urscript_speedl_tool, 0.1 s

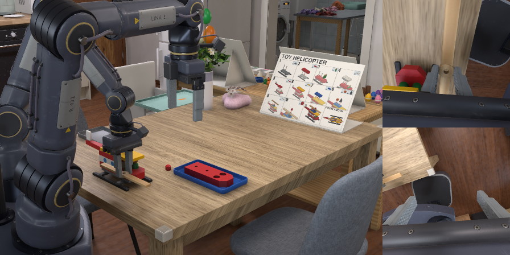R -16 335 1124, 0 100 0, 50 0 -87, 110. L -202 608 1388, 0 100 0, -70 0 -71, 27. Base. Camera 693, 0 32 95, 100 0 0

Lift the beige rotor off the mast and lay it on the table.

speedl(in_tool([0.000, 0.000, 0.000, 0.00, 0.00, 0.00]), a=5) # right
rq_move(0) # right
speedl(in_tool([0.051, 0.037, 0.150, 0.00, 0.00, 0.00]), a=5) # left
rq_move(216) # left
set_base([0.000, 0.000, 0.00])
